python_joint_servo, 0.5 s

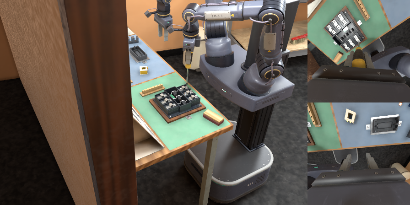R joints -46 -3 -48 114 -24 69 7, 340 -290 1028, 0 0 -100, 0 -100 0, 45. L joints -25 24 18 94 -22 78 9, 383 18 1073, 0 0 -100, -65 -76 0, 29. Torso joints 499. Base. Camera 1146 1092 1915, -36 -67 -64, -88 48 0
right.servo_j([-0.808, -0.046, -0.833, 1.989, -0.411, 1.204, 0.124])
right.gripper.move(0.045)
left.servo_j([-0.441, 0.421, 0.308, 1.633, -0.388, 1.370, 0.155])
left.gripper.move(0.029)
torso.move(0.499)
base.move(0.000, 0.000, 0.000)

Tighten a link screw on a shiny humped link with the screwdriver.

right.servo_j([-0.807, -0.044, -0.834, 1.988, -0.409, 1.203, 0.122])
left.servo_j([-0.395, 0.441, 0.357, 1.658, -0.416, 1.338, -0.113])
left.gripper.move(0.000)
